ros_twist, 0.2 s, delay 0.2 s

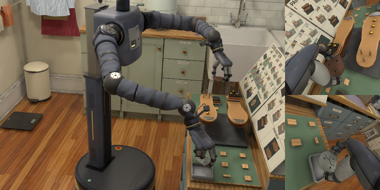R 661 -475 84, 0 0 -100, 89 -46 0, 54, tips 15 11 124, 24 81 126, 7 80 125, -10 43 56, -22 42 51. L 585 69 216, -5 -11 -99, -89 46 0, 53, tips 15 -13 124, 24 -80 125, 7 -80 125, -10 -43 56, -22 -42 51. Base. Camera 877 -1618 923, -36 82 -44, 91 41 3

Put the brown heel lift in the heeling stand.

right_twist: {linear: {x: 0.000, y: 0.000, z: 0.000}, angular: {x: 0.00, y: 0.00, z: 0.00}}
right_gripper: {position: 0.040}
right_thumb: {thumb_x: 0.000, thumb_y: 0.000, thumb_z: 0.000}
right_index: {index_x: 0.000, index_y: 0.000, index_z: 0.000}
right_middle: {middle_x: 0.000, middle_y: 0.000, middle_z: 0.000}
right_ring: {ring_x: 0.000, ring_y: 0.000, ring_z: 0.000}
right_little: {little_x: 0.000, little_y: 0.000, little_z: 0.000}
left_twist: {linear: {x: 0.001, y: -0.061, z: 0.013}, angular: {x: 0.01, y: 0.01, z: -0.70}}
left_gripper: {position: 0.038}
left_thumb: {thumb_x: 0.000, thumb_y: 0.000, thumb_z: 0.000}
left_index: {index_x: 0.000, index_y: 0.000, index_z: 0.000}
left_middle: {middle_x: 0.000, middle_y: 0.000, middle_z: 0.000}
left_ring: {ring_x: 0.000, ring_y: 0.000, ring_z: 0.000}
left_little: {little_x: 0.000, little_y: 0.000, little_z: 0.000}
cmd_vel: {linear: {x: 0.000, y: 0.000}, angular: {z: 0.00}}
